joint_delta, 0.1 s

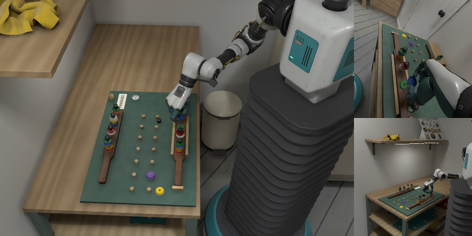R joints -26 35 132 29 -63 4, 319 -280 86, -1 0 -100, 95 33 -1, 15, tips 17 26 107, 17 66 109, 7 45 64, -10 42 57, -22 41 52. Torso joints 441. Base. Camera 837 522 1048, -37 -60 -71, -85 53 0

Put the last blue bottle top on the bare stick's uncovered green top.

R503477482495506475485t500503498i501495498m500500500r500500500l500500500
